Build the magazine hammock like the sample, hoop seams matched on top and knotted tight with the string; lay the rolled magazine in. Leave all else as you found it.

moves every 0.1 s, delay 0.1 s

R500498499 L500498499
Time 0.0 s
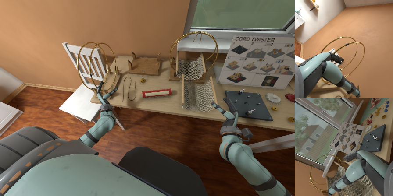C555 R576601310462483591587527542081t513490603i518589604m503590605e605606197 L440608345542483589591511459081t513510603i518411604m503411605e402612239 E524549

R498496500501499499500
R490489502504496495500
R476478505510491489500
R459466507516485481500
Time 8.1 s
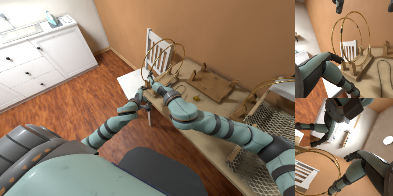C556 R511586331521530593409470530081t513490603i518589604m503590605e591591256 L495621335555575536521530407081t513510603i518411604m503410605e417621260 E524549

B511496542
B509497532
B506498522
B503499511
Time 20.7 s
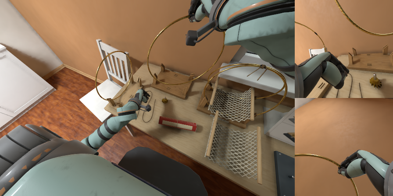C556 R531531340493570571493429570000t513536604i518544605m503541604e599547269 L495621335555575536521530407000t517463568i514460605m505463563e416621257 E524549

B502501487
hold
hold
hold
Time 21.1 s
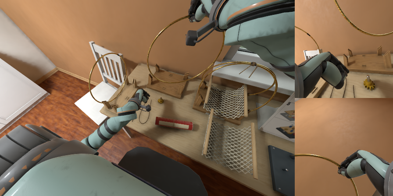C556 R531531340493570571493429570000t513536604i518543605m503541604e600547268 L495621335555575537521530407000t517463568i514460605m505463563e417621258 E524549

hold
hold
hold
hold
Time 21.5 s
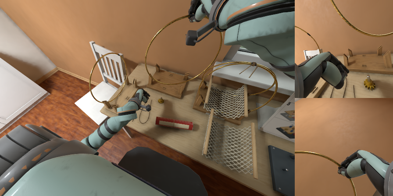C556 R531531341493570571493429570000t513536604i518544605m503541604e600547268 L495621335555575536521530407000t517463568i514460605m505463563e417621259 E524549

R500499500500501500500 L500497502502503503500
R501501503500502500500 L500496505504506506500
R501504507500503500500 L500496508506509508500
R501507511500505500500 L500495510507511509500
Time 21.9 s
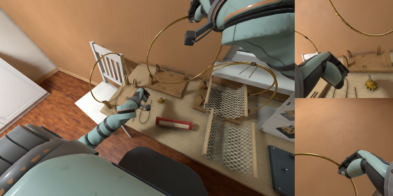C556 R532532342494571571494429570000t513536604i518543605m503541604e599548269 L495621337553577536513534407000t517463568i514460605m505463563e415620262 E524549

R500510515500506500500 L499494511507512510500
R499512519500508500500 L499494511507512510500
R499515524500510500500 L500494511508512510500
R500518528500511500500 L500494510508512510500e484478529
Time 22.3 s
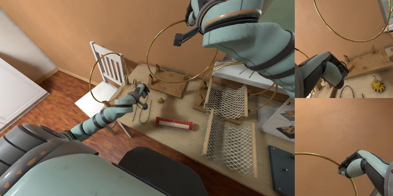C556 R532537349501571571501429571000t513536604i518544605m503541604e595550272 L495619341548580536494544410000t517463568i514460605m505463563e407613273 E524549

R499520532501512500500 L500494510508512510500
R499522535501513500500e470505513 L501494510508512510500
R499522534501514500500e468503512 L501494510507512510500
R498522532502513499500 L501495511507512511500
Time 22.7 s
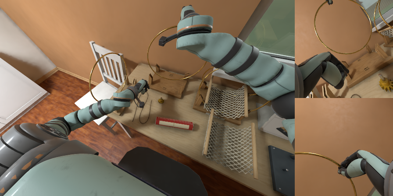C556 R532548366515571569515429569000t513536604i518544605m503541604e584554277 L495617347541583538468552421000t517463568i514460605m505463563e401604284 E524549

R498521529503511499500 L505497513507512511500
R498519525504510499500 L511501516507511510500
R499517520504508499500 L522510520505508506500
R499515516504506499500 L531518524502504503500
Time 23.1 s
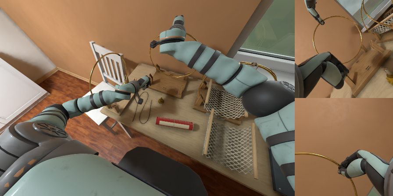C556 R532558378528568568525426563000t513536604i518544605m503541604e569556281 L499618354535585540447553434000t517463568i514460605m505463563e400595295 E524549

R500512512504505499500 L536521524
R500509507504503498500 L538522524
R500507502504502498500 L537522524501500500500e543511515
R500505500503501499500 L535520523
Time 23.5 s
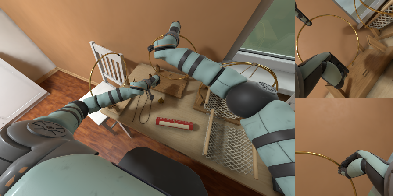C556 R531564384534563570527422557000t513536604i518543605m503541604e560557282 L514628366534585540445553435000t517463568i514460605m505463563e416600302 E524549

R500502499502500499500 L529515522
R500500498502500499500 L523510521
R500499497 L518506520
L516504521
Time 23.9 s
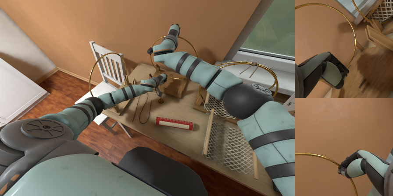C556 R531566384535560571526420554000t513536604i518543605m503541604e558559282 L525635376534585541445553436000t517463568i514460605m505463563e431601307 E524549

L514502522
L513501523
L512501523
L512500522
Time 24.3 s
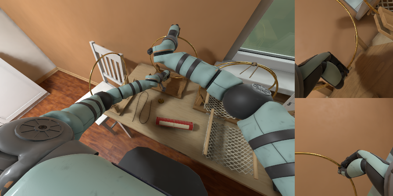C556 R531566384535560571526420554000t513536604i518543605m503541604e558559282 L531637385534585541445553436000t517463568i514460605m505463563e443598312 E524549

L511499521
L510499517
L506498509
L501498502
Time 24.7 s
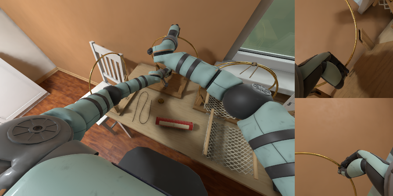C556 R531566384535560571526420554000t513536604i518543605m503541604e558559282 L536638396534585540445553436000t517463568i514460605m505463563e454593315 E524549

hold
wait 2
R501498498
L501497497
hold
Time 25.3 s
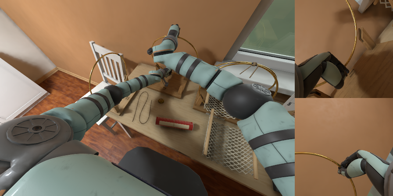C556 R531566384535560571526420554000t513536604i518543605m503541604e558559282 L536638396534585541445553435000t517463568i514460605m505463563e456592316 E524549

hold
hold
R501498497500499500500
hold
R501501498 L500500498
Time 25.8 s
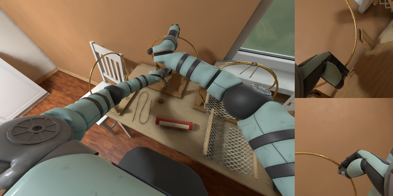C556 R531566384535560572526420554000t513536604i518543605m503541604e559559282 L536638396534585541445553435000t517463568i514460605m505463563e455592316 E524549

R501504499 L500502498
R501505499 L500502498
R501504499 L500501499
R501503499 L500500499
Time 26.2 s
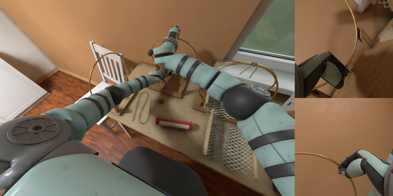C556 R531568384535560572526420555000t513536604i518543605m503541604e558560282 L536639396534585541445553436000t517463568i514460605m505463563e456593315 E524549

R501502499 L501500500
Re499496500
R501500498 L501499500
R501500498 L501499500
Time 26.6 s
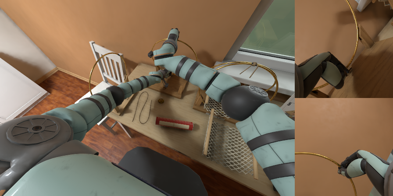C556 R531570385535560572526420555000t513536604i518543605m503541604e558560282 L536640396534585541445553435000t517463568i514460605m505463563e458593315 E524549

R501501498 L501500499
R501502499
R501504499t501506498
hold
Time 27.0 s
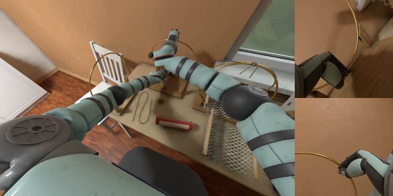C556 R532571385535560572526420554000t513536604i518543605m503541604e558560282 L537641397534585541445553436000t517463568i515461604m505463563e459592315 E524549

R501500499t501506498
Li500498501
hold
R501498498 L499497497
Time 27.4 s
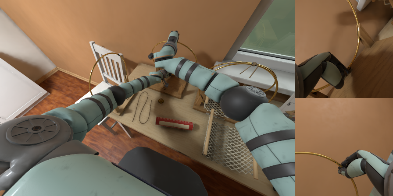C556 R532573385535560572526420555000t513536604i518544605m503541604e557561282 L537641397534585541445553435000t517463568i515461604m505463563e459592315 E524549

R502501499t501501499i500501500m500503501 L497491492
R502504499t500491500i500509500m499512501 L494484485
R501503499t500485501i500514501m499516501 L494480478i500499500
R500501499t500485501i500513501m501513500 L495480473i499500500e472504499
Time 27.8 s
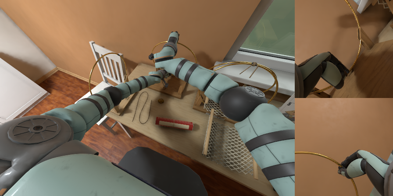C556 R532574386535560572526420554000t513535604i518545605m503544605e557561282 L535638394534585541445553435000t517463568i515460605m505463563e453594315 E524549

Rm501509500 L495479465499499499500e472507494
R501499499 L495479458498497497500e474513487
L494481458496494494500i500499500
R501498497 L494485462493490491500
